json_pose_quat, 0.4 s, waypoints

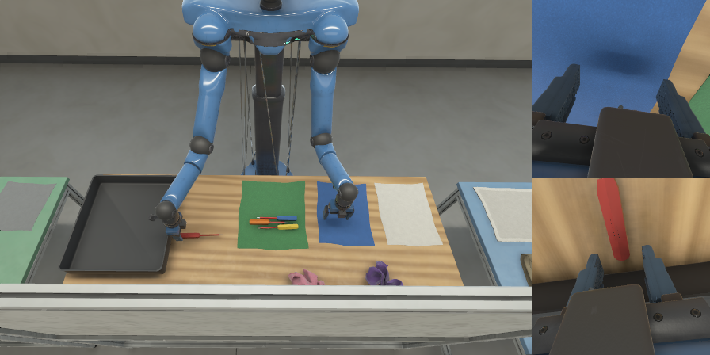R 604 -395 50, 0 0 -100, 100 3 0, 49. L 523 312 59, 0 0 -100, 0 -100 0, 94. Base. Camera 1092 -19 1278, -54 1 -84, 0 100 1
{"right": {"position": [0.604, -0.395, 0.050], "rotation": [0.000, 0.697, 0.717, -0.001], "gripper": 0.049}, "left": {"position": [0.523, 0.312, 0.059], "rotation": [0.000, -1.000, 0.000, 0.000], "gripper": 0.094}, "base": [0.000, 0.000, 0.000]}

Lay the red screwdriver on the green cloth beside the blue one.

{"right": {"position": [0.603, -0.392, 0.012]}}
